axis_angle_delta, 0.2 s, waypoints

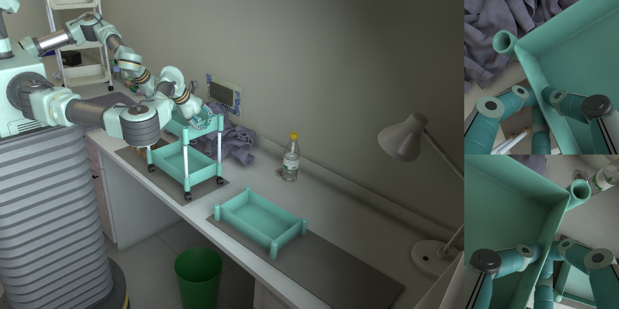R 534 -370 1077, 58 0 -82, 0 -100 0, 0, tips 0 -8 145, 8 5 145, -5 6 146. L 534 -121 1077, 57 0 -82, 0 -100 0, 0, tips 0 8 146, 6 -5 146, -6 -5 146. Base. Camera -237 -1381 1699, 58 64 -51, 75 -66 2

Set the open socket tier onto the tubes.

right position: 0.2 0.9 -0.7; rotation: 0.67 0.14 0.73 0.3; gripper: 0.5; thumb: -0.2 1.8 -1.1; index: -0.4 -1.3 -0.5; middle: 1.0 -1.7 -1.1
left position: 0.1 0.8 -0.6; rotation: 0.86 0.14 0.49 0.2; gripper: 0.8; thumb: 0.0 -1.9 -1.2; index: -1.1 1.7 -1.1; middle: 1.0 1.6 -1.0
base: 0.0 0.0 0.0
